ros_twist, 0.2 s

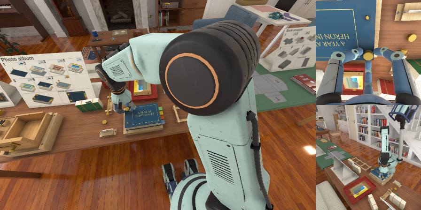R 400 309 920, 0 0 -100, 52 85 -1, 31, tips 0 -24 147, 20 12 146, -21 12 146. Base. Head -10 55. Camera 49 197 1421, 57 -10 -82, -17 -98 0

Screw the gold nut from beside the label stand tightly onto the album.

twist: {linear: {x: 0.000, y: 0.000, z: 0.000}, angular: {x: 0.01, y: 0.00, z: 2.22}}
gripper: {position: 0.031}
thumb: {thumb_x: 0.000, thumb_y: 0.000, thumb_z: 0.000}
index: {index_x: 0.000, index_y: 0.000, index_z: 0.000}
middle: {middle_x: 0.000, middle_y: 0.000, middle_z: 0.000}
cmd_vel: {linear: {x: 0.000, y: 0.000}, angular: {z: 0.00}}
head: {pan: 0.00, tilt: 0.00}
